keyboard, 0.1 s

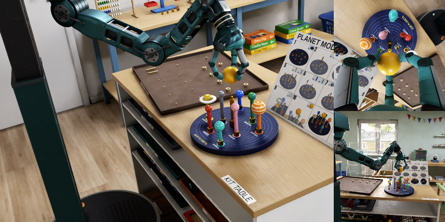R 139 536 1240, 0 100 -1, -62 0 78, 48, tips 0 -33 151, 28 16 151, -27 16 151. Base. Camera 755, -6 46 89, 99 12 0

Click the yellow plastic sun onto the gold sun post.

> f8 x15 index -1 0 0
